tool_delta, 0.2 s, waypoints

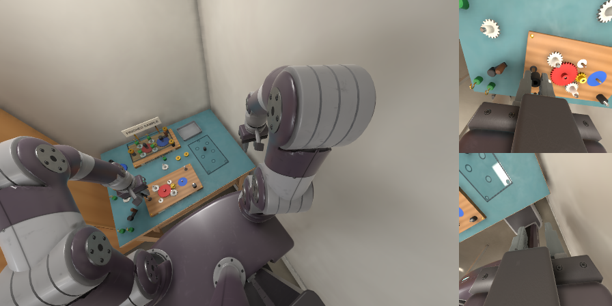R 85 521 350, 1 100 0, 97 -1 26, 36. L -385 684 206, 0 100 1, 86 -1 52, 18. Base. Camera 766, 0 85 53, 100 0 0

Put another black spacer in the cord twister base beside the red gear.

R500500500500500500500 L493496502501499498482 B500500500
